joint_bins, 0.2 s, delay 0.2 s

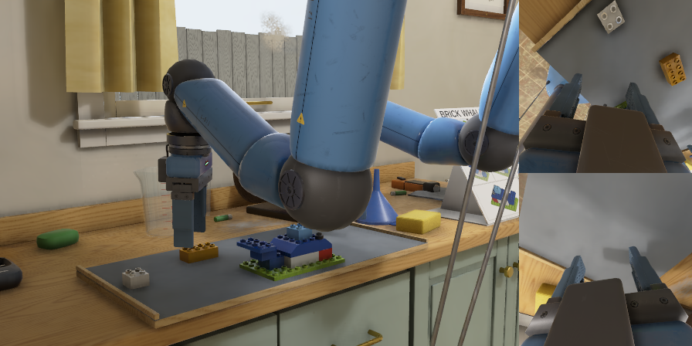R joints -2 15 92 0 -108 -133, 524 -201 63, 0 0 -100, 71 70 0, 70. L joints -3 6 112 0 -114 48, 465 195 99, 6 0 -100, 71 -71 5, 70. Torso joints 803. Base. Camera -271 624 303, 79 -60 -14, -61 -79 -2

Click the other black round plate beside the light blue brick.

done
